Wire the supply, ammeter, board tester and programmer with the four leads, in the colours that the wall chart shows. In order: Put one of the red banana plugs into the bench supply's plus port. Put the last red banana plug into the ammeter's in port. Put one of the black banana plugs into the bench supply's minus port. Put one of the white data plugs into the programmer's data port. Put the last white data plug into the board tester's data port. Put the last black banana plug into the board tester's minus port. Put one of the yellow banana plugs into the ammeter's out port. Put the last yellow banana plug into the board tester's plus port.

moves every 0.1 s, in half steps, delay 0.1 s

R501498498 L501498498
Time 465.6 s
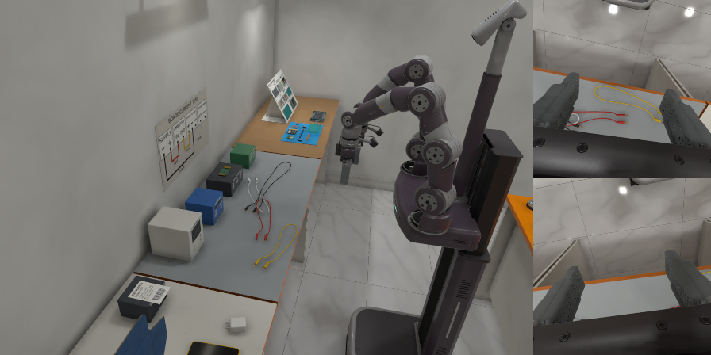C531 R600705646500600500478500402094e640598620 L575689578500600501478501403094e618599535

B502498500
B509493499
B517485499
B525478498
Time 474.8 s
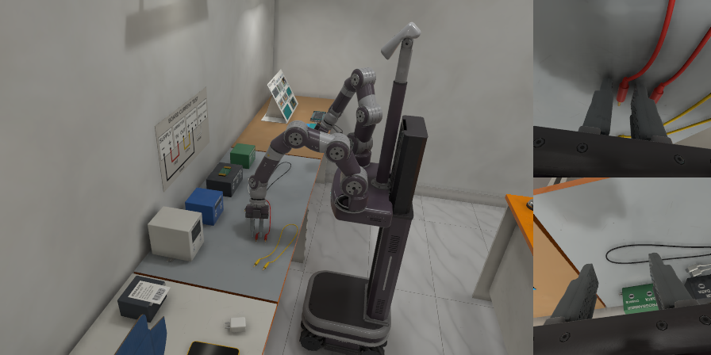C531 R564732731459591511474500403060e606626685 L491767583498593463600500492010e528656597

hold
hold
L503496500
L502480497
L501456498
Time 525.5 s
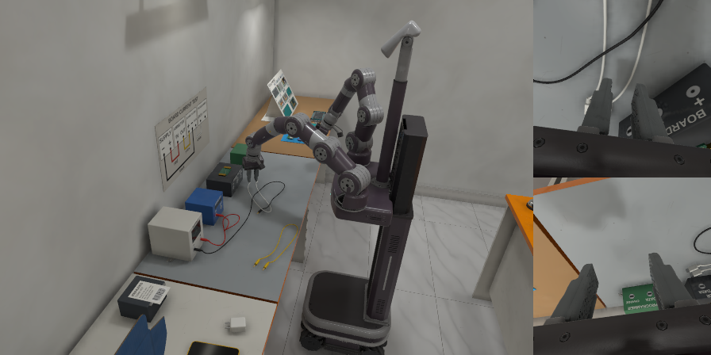C531 R564732731459591511474500403060e606626685 L485752677496599513404500472025e532661631

hold
L501498498
hold
hold
hold
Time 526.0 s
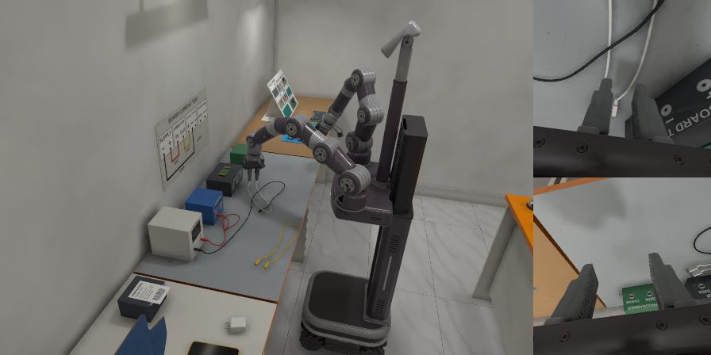C531 R564732731459591511474500403060e606626685 L485753679496599513404500473025e532662632

L501498496
hold
L501498496
hold
hold
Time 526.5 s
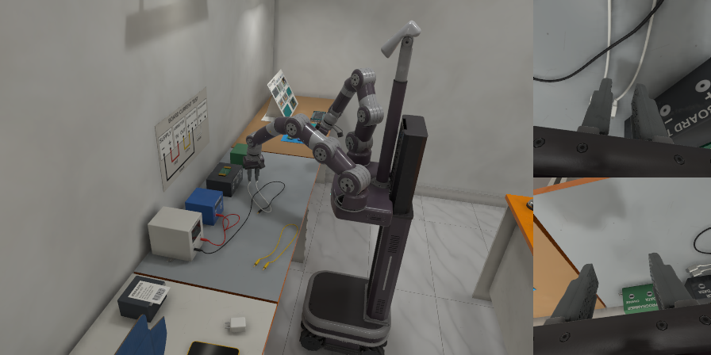C531 R564732731459591511474500403060e606626685 L485753678496599513404500473025e532661631

hold
B501496500
B503484500
B506469500
B508457500
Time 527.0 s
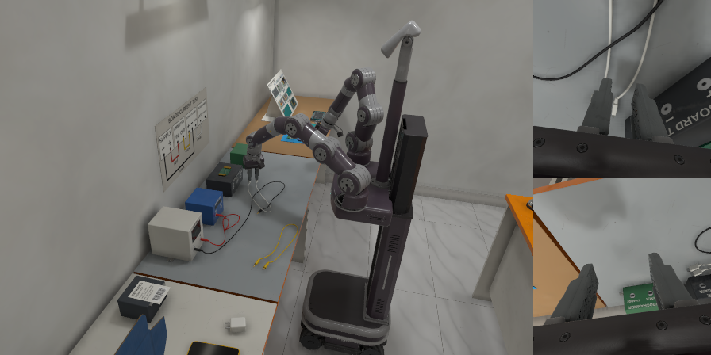C531 R564731734459591512474501403060e607626692 L485752681497599514404500473025e532661638

B509451500
B509454499
B507463499
B504477500
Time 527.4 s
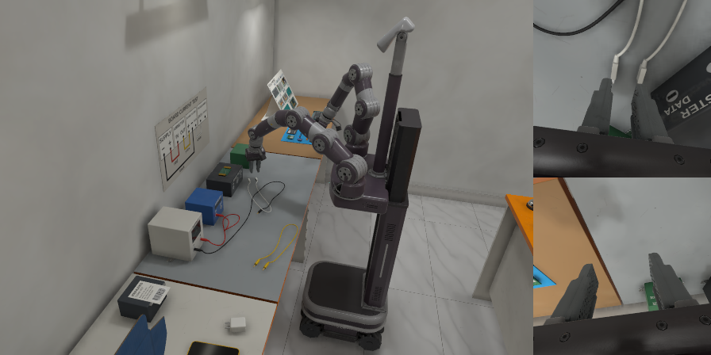C531 R566733759459591511474500403060e608626712 L487753707496599513404500474025e534661659

hold
hold
hold
hold
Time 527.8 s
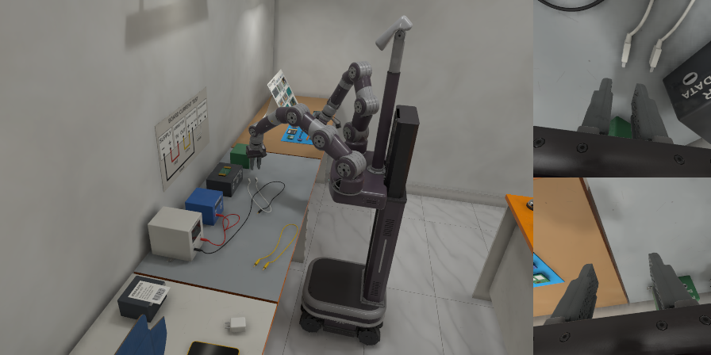C531 R566732759459591512474501403060e609626713 L487752706496599514404500473025e534661660

hold
hold
hold
hold
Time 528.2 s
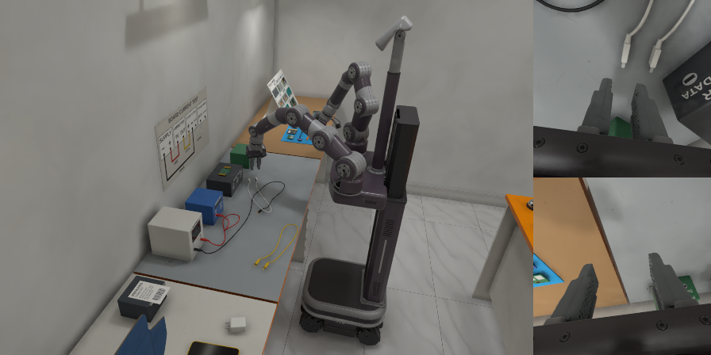C531 R566732760459591511474500403060e609626714 L487753707496599513404500474025e534661660

hold
hold
L502520497
L505540493500498500500
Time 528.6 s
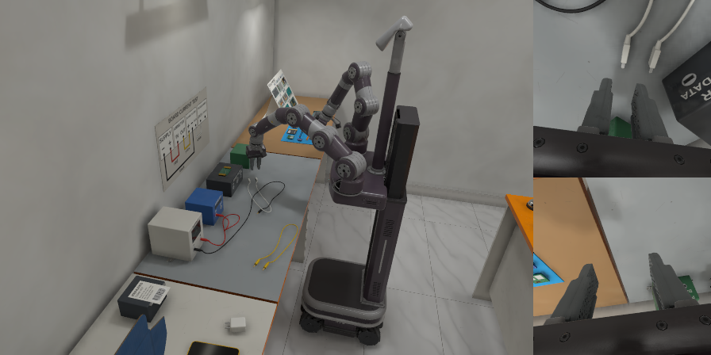C531 R566732760459591511474500403060e608626714 L487753707496599514404500473025e534662661

L504550491
L503550492
L503540495
L501524498
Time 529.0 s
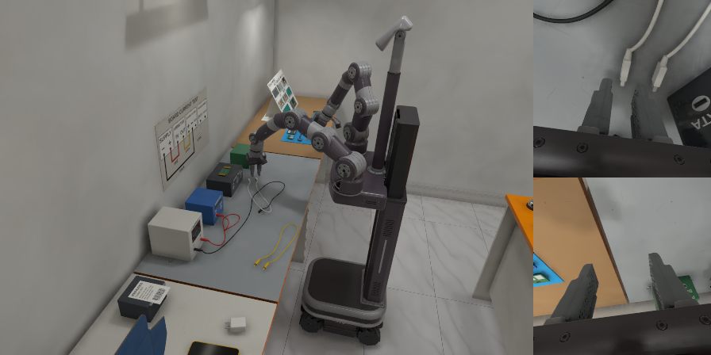C531 R566732760459591511474500403060e609626714 L487764706497599513404500473025e532668662

L501512498
hold
hold
L501498498502498501475
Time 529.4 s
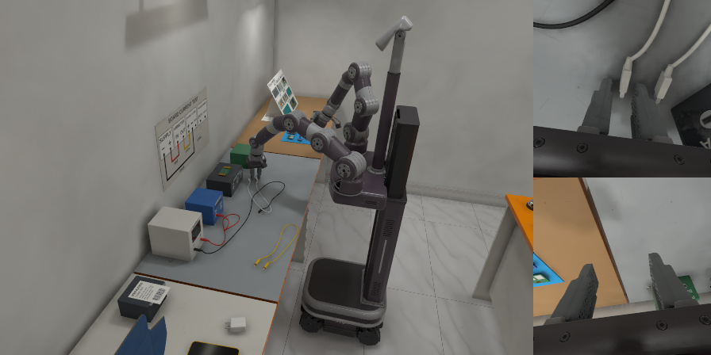C531 R566732760459591511474500403060e609626714 L487767706496599513404500473025e531669662

hold
L502496497500500500500
hold
R499498494500500500497 L501494498
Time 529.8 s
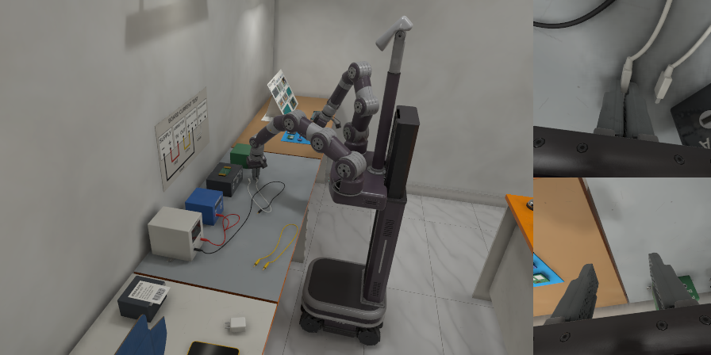C531 R566732760459591511474500403060e609626714 L487767706496599514404500472007e531668662

R489502478493502500500 L501478498
R475508456486502500496e485492514 L504458498501498498500e504488498
R461514434477504501500e475492522 L513444492504490491500e510466482
R447518415472504502496e469500520 L525436486508480481500e506456475
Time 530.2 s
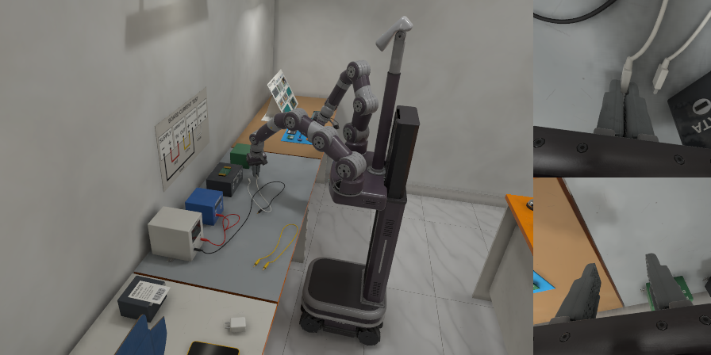C531 R558735749459591500472488405050e606625716 L489757705500599516406505467007e533664660

R443518407469504503500e464506516 L534452482514470473500e500462468
R443518404468504504496e461512514 L538474480519466469500e494474467
R440518404468504504500 L538488480522464469500e492480465
R440518404467504506496 L538494480523464470500e491484467
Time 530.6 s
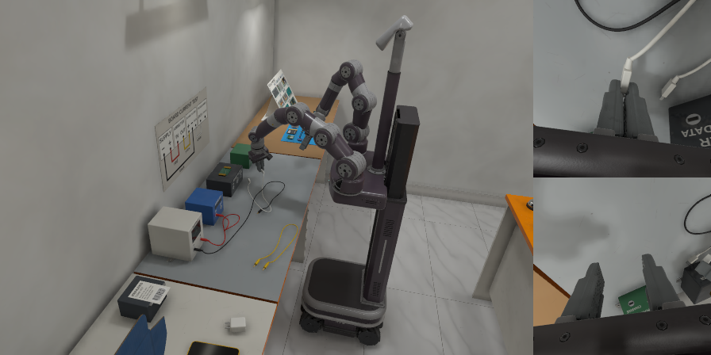C531 R546739731458589483469468410046e597627719 L496752702514595529419527449007e533656653

R440516404467502506500 L538496480525464471500e491484464
R440516404467502506496 L537496482527464472500e492484465
R441516406467502506500 L534496482527464475500
R442514408467502509500 L533496484528466478500
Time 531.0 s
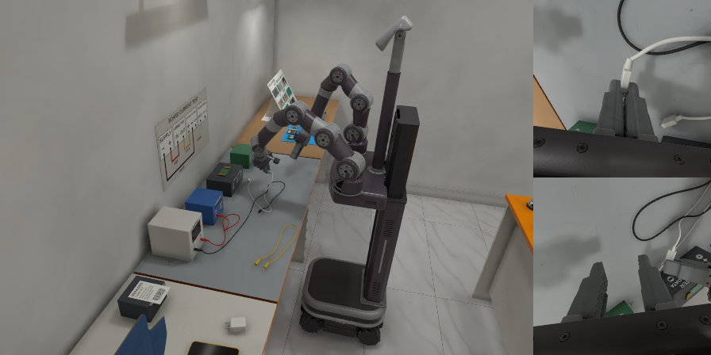C531 R533743711455581463469447421038e585634720 L504752698521583551443553437007e532653645

R448512417470502508500 L527496485527470482500
R456510430475502507496 L522496486522474486500
R467506450481500506500 L517496490516480491500
R478504465487500505500 L512496494512486494500
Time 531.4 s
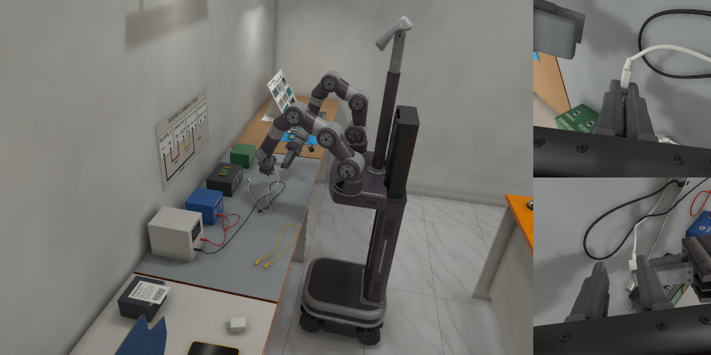C531 R522746696451571449471432433034e575641718 L509751695517571568462568438007e531652640

R490500483 L507496497
R499498494
L503498500
hold
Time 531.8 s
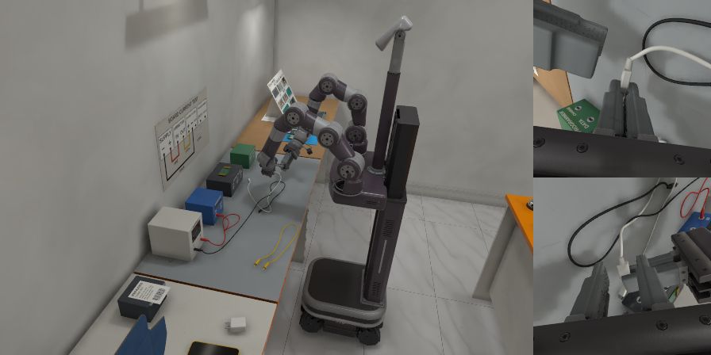C531 R521746693450569448471430435034e574642717 L509751695516569570465571438007e531652639

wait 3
L503500502
hold
hold
L501498498
hold
R497504498e503510500
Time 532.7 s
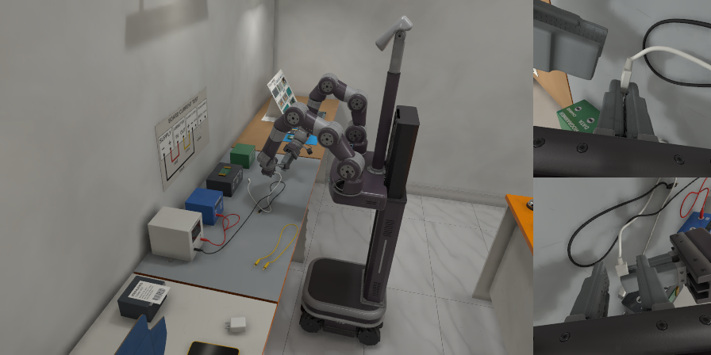C531 R521746693450569448471430435034e574642717 L509751695516569570465571438007e531652640

R486514495e488518499
R480520491
R479522488
R483522486498500499500
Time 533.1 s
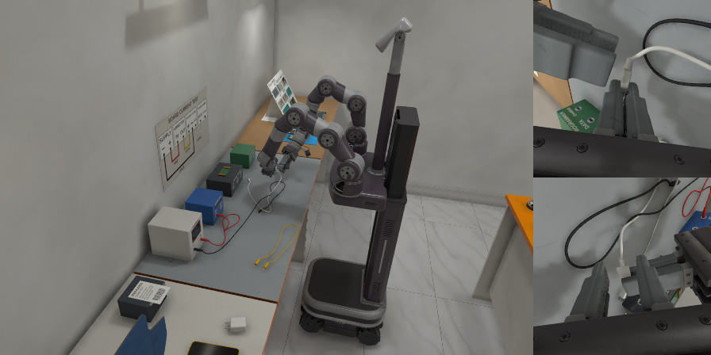C531 R517750692450569448472430435034e570647716 L509751695516569570465570438007e532652639

R490516486
R497510491
hold
hold
